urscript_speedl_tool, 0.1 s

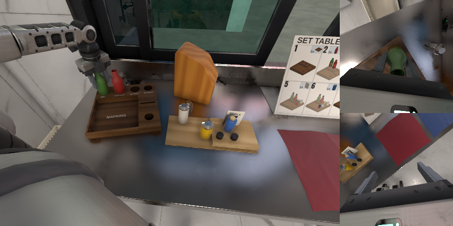R 383 215 63, 23 90 37, 85 0 -53, 110. L -298 384 538, -8 100 6, 62 0 79, 46. Base. Head 32 47. Camera 470, 0 73 68, 100 0 0

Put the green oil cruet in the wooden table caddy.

speedl(in_tool([0.000, 0.000, 0.000, 0.00, 0.00, 0.00]), a=5) # right
rq_move(0) # right
speedl(in_tool([-0.004, -0.006, 0.008, 0.00, 0.00, 0.00]), a=5) # left
rq_move(160) # left
set_base([0.000, 0.000, 0.00])
set_head([0.00, 0.00])
